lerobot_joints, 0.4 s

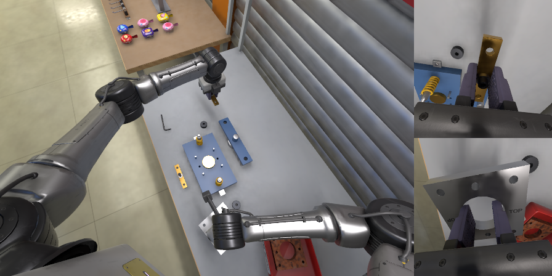R joints 72 12 -120 131 54 -78 54, 217 -22 141, 0 0 -100, 96 -29 0, 28. L joints 58 31 -62 62 62 -86 83, 636 285 156, 0 0 -100, 84 -54 0, 20. Torso joints 453. Base. Head 33 66. Camera 210 32 798, 34 22 -91, 54 -84 0
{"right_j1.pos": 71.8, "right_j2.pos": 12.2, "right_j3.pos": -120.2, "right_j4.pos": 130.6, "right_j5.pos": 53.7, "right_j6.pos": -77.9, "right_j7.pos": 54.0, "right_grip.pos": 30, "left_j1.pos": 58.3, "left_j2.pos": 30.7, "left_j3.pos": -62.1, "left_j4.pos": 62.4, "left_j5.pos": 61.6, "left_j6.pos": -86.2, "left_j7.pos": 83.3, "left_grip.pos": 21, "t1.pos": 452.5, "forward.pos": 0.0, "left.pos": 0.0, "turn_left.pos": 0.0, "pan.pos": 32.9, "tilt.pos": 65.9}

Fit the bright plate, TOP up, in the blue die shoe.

{"right_j1.pos": 80.8, "right_j2.pos": 3.5, "right_j3.pos": -117.4, "right_j4.pos": 114.6, "right_j5.pos": 68.6, "right_j6.pos": -69.2, "right_j7.pos": 13.1, "right_grip.pos": 42, "left_j1.pos": 58.3, "left_j2.pos": 30.7, "left_j3.pos": -62.1, "left_j4.pos": 62.3, "left_j5.pos": 61.6, "left_j6.pos": -86.1, "left_j7.pos": 83.2, "left_grip.pos": 10, "t1.pos": 453.0, "forward.pos": 0.0, "left.pos": 0.0, "turn_left.pos": 0.0, "pan.pos": 32.8, "tilt.pos": 65.9}
